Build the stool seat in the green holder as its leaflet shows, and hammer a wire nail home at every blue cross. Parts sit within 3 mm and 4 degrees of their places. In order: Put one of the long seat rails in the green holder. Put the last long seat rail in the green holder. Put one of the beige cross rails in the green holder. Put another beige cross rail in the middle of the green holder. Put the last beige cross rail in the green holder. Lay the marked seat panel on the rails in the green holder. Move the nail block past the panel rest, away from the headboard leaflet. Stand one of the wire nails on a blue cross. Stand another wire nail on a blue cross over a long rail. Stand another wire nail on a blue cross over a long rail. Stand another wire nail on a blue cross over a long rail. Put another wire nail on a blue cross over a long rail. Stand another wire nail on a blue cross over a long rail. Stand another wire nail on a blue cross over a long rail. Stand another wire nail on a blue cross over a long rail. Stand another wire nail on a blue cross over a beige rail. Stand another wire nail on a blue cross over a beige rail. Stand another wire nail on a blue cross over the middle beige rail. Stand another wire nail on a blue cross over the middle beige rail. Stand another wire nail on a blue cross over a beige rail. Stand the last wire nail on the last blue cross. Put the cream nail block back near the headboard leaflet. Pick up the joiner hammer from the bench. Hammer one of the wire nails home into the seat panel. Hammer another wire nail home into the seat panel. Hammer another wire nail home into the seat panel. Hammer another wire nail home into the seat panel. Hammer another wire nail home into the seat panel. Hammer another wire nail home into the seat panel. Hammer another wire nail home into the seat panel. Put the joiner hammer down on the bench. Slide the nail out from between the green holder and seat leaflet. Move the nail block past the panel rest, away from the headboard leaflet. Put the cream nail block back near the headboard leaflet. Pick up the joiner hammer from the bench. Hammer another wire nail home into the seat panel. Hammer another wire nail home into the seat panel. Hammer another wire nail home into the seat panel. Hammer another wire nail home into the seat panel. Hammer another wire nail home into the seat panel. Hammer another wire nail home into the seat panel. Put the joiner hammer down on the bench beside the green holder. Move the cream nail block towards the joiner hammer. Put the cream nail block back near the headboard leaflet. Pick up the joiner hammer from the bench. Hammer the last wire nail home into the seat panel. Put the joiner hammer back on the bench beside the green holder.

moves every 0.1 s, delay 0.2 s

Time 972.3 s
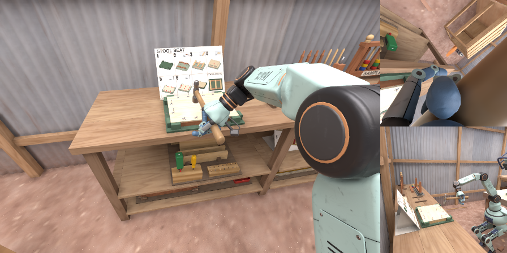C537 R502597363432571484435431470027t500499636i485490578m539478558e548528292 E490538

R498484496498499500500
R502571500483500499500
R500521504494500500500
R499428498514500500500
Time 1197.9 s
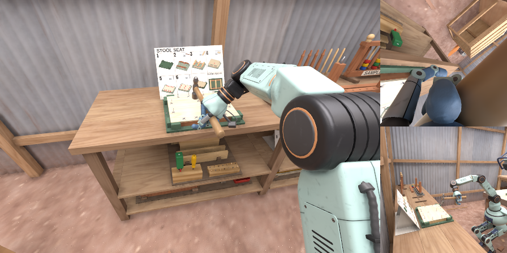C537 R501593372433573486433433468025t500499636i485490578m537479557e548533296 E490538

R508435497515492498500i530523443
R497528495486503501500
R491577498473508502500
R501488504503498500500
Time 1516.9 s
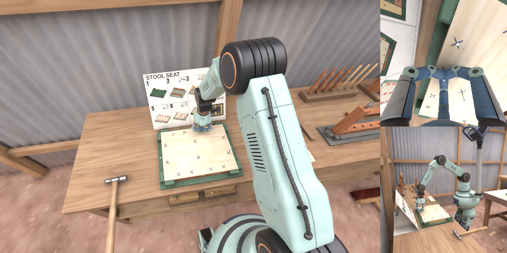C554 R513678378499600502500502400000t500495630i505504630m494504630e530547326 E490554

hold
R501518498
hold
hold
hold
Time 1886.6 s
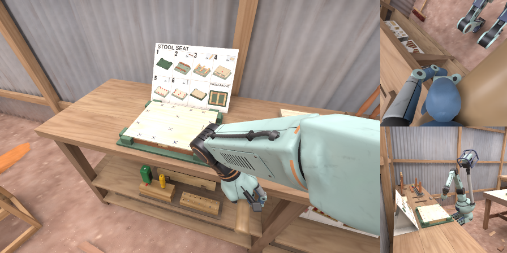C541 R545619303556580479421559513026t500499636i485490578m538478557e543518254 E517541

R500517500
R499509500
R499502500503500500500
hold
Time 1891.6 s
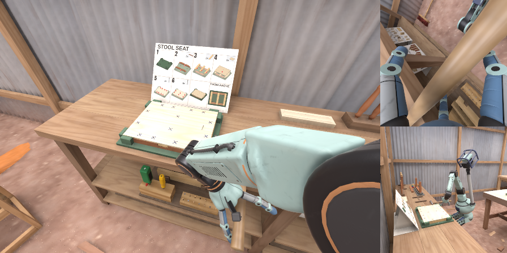C541 R539627304562576478426565515142t500417646i571541647m429541647e537524261 E517541

R488469507503500508500
R495469505505501513500
R500470505506501515500
R504471506506501516500t500513500i490494500m510494500
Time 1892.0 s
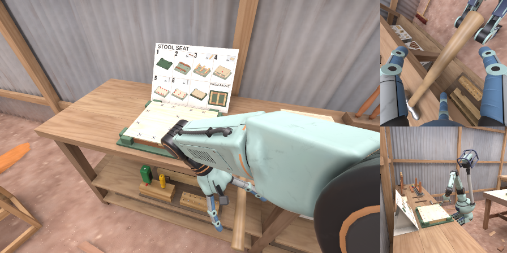C541 R530614307557580480422560517142t500418646i571541647m429541647e537521257 E517541

R506475508506501517500i489494500
R509481513506501517500t500511500i490494500m509495500
R514489520506501516500t500507499i491495499m509495499
R518495526506501516500t500506500i490494500m509495500
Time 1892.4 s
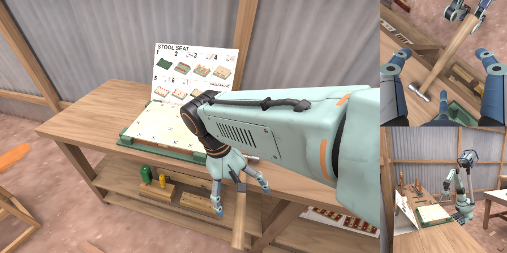C541 R531602310536592487410538522129t500428647i563536647m437536647e546514246 E517541

R519497528507501517500t500505500i490494500m509495500
R518500526506501515500t500506500i489494500m510494500
R516504524505501511500t500507500i490494500m510494500
R511509521503500506500t500508500i490494500m510494500
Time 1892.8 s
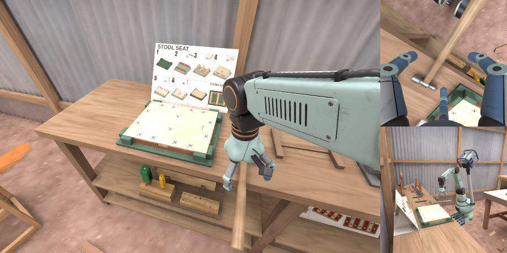C541 R537599321511599495404512526108t500436647i552530647m447531647e551512243 E517541

R507512517502500502500t500508500i490494500m510494500
R503510511t500508500i491495500m510494500
R501505505t500508500i496498500m504498500
Rt500508500i497498500m505498500
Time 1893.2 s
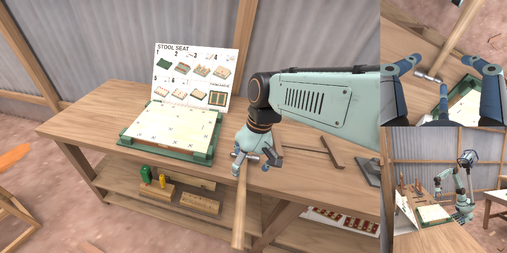C541 R542602330500600499404500527084t500445647i540523647m458524647e552515248 E517541

Rt500511500i498499500m503498500
Rt500507499i488493497m512493497
Rt500504500i499499500m501499500
Rt500508499i490494498m510494498
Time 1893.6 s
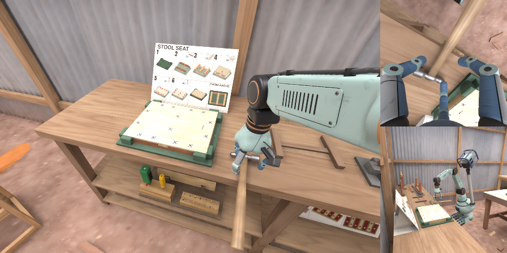C541 R542603331500600500404500527068t500455647i535520647m465521647e552515249 E517541

Rt500502500i505503501m496503501
hold
R501505501
R501513504
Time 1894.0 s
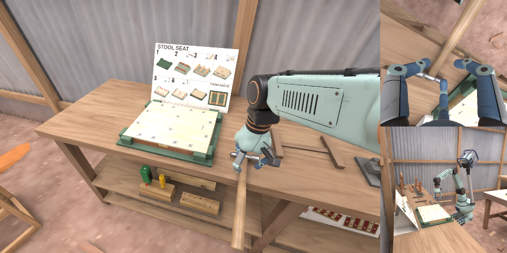C541 R542603331500600500404500527051t500463646i528516645m472516646e552515249 E517541

R501518506500501501500
R501519505m499500500
R501517503
R500516501
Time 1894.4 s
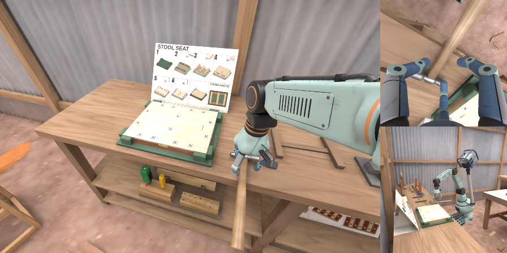C541 R542607333500600500404500527061t500461646i533519646m467520646e552517251 E517541

R500515500
R500514500
R500511500
hold
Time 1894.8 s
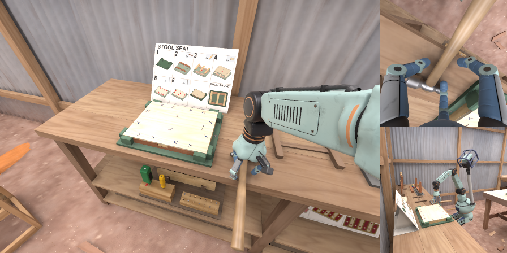C541 R542615334499600500404499528062t500461646i534519646m466520646e552518254 E517541

Rt500505501i495498501m504497501
Rt500504499i494497499m506496499
Rt500518495i477487492m523487492
Rt500530487i463479480m537479480
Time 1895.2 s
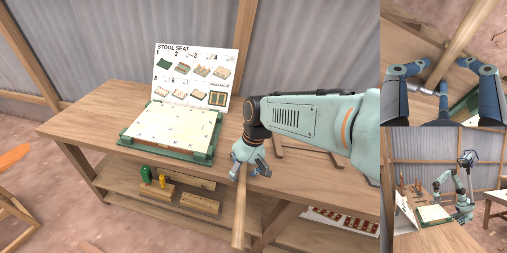C541 R542617334499600501404499528061t500461646i534519646m467519646e552519255 E517541

Rt500531486i464479477m536479477
Rt500523490i477486486m523485485
Rt500525489i490488495m510487495
Rt500527487i489486494m511486494
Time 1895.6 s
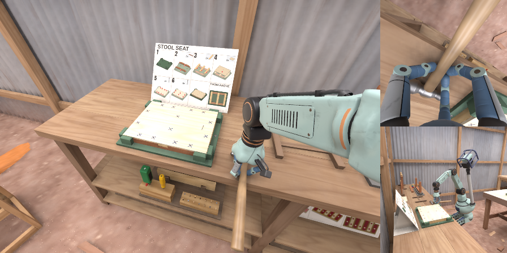C541 R542618334499600500404499528018t500476642i510509638m491509638e552519255 E517541

Rt500530484i486483490m514483489
Rt500527486i488484490m512484490
Rt500529484i486482487m514482487
Rt500527485i489482488m512482488
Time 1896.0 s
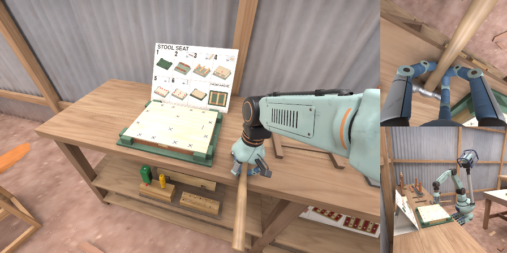C541 R542617334500600500404500528014t500476645i506508639m494509640e552519255 E517541

Rt500529483i487481487m514481486
Rt500532480i486480485m514480485
Rt500531481i486480486
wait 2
R500494500i487480486m513479486
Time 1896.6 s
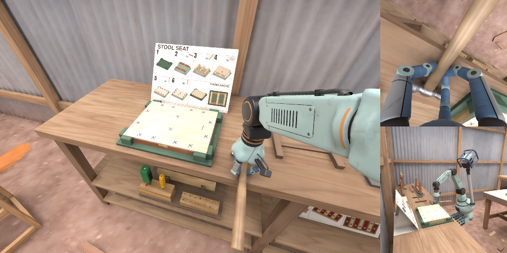C541 R542617334500600500404500528013t500477645i506509640m494509640e552519255 E517541

R501487502
R503486511i488480487m512479487
R505489522500500500500i489480488
R506494531
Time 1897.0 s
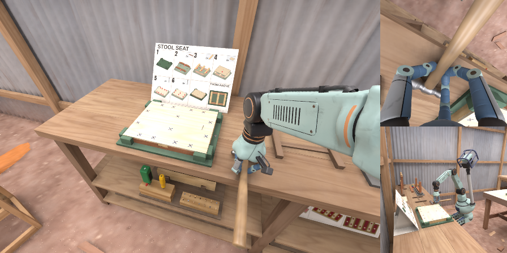C541 R543614335500600500404500528013t500476645i505508639m494508640e552518254 E517541

R507497535i491480489m511480487
R508499537
R508499537
R508499536t500533480i492480489m510480488
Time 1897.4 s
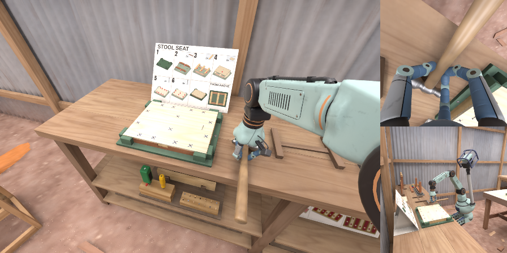C541 R545612348499600499404500528013t500476645i506507639m494507640e552525263 E517541

R508499536
R508498536
R507499536i493479490m509479488
R506500533
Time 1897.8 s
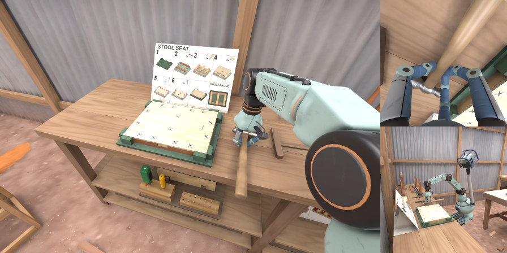C541 R549612364499600499404500528013t500476645i506507640m494507640e552537277 E517541

R506502527t500533479i494479491m508479489
R504505516
R501507507501499500500
R500507502i496479491m507480490
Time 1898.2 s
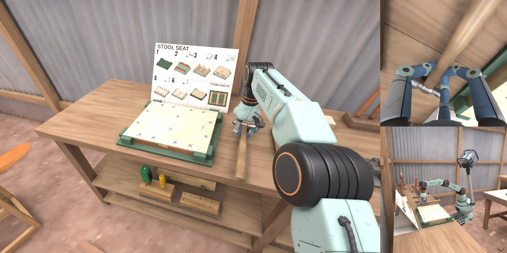C541 R551614377499600499404500528013t500475646i506506640m494507640e552556290 E517541

R500508501
R500505500m506479490
hold
hold
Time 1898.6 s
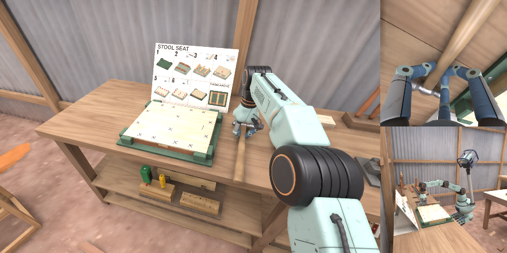C541 R551617378500600500404500527013t500475645i506507640m494507641e552559292 E517541

hold
hold
R500498500500500500500
hold
hold
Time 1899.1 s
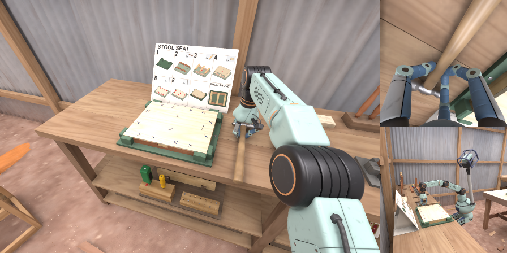C541 R551616378500600500404500527013t500475645i506507640m493507641e551559292 E517541

hold
R500498500500500500500t500534478i497479491m505478490
hold
hold
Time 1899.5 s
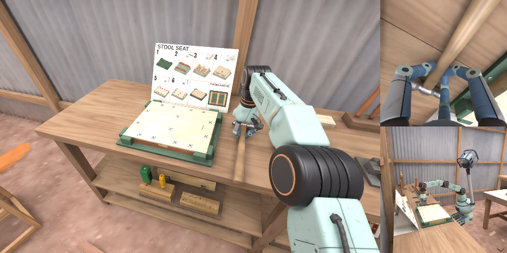C541 R551616378500600499404500527013t500475645i506507640m494507641e551559292 E517541

hold
R500498500
hold
hold
hold
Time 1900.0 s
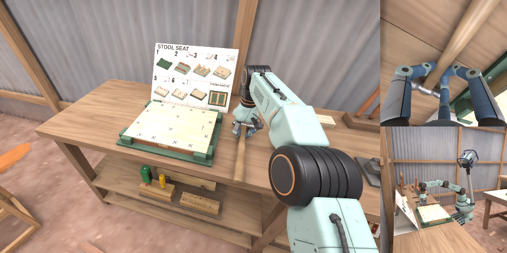C541 R551616378500600499404500527013t500475645i506506640m493507641e551560292 E517541

R500501500t500529484i497484494m505483493
Rt500512495i499495498m502495498
Rt500499500i501500500m499500500
Rt500497500i503501500m497501500
